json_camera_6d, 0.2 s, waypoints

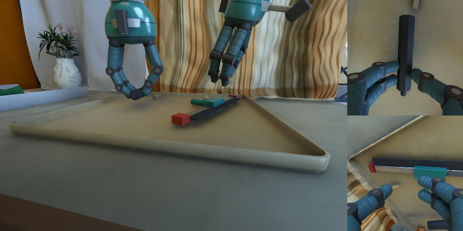R 109 -88 313, -11 79 60, -61 43 -67, 36, tips 0 -27 146, 12 26 147, -12 26 147. L -74 -57 317, 1 89 45, 100 3 -9, 15, tips 0 16 145, 12 -16 146, -12 -17 147. Base. Head 0 16. Camera 81, 0 -96 -28
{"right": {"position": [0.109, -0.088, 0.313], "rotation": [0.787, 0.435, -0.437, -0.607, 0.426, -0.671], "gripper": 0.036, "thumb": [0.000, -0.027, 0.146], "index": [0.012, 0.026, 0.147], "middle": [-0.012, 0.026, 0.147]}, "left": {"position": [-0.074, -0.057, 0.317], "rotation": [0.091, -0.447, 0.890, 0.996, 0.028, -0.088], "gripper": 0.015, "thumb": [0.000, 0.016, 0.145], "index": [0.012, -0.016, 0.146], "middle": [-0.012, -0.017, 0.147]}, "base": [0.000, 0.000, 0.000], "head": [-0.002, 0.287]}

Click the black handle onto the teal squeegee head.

{"right": {"position": [0.108, -0.073, 0.307], "rotation": [0.787, 0.441, -0.433, -0.607, 0.425, -0.671], "gripper": 0.037, "thumb": [0.000, -0.028, 0.146], "index": [0.012, 0.026, 0.146], "middle": [-0.012, 0.027, 0.146]}, "left": {"position": [-0.072, -0.072, 0.317], "rotation": [0.209, -0.442, 0.873, 0.977, 0.062, -0.202], "gripper": 0.000, "thumb": [0.000, -0.006, 0.135], "index": [0.012, 0.000, 0.140], "middle": [-0.012, 0.001, 0.140]}, "base": [0.000, 0.000, 0.000], "head": [-0.001, 0.286]}
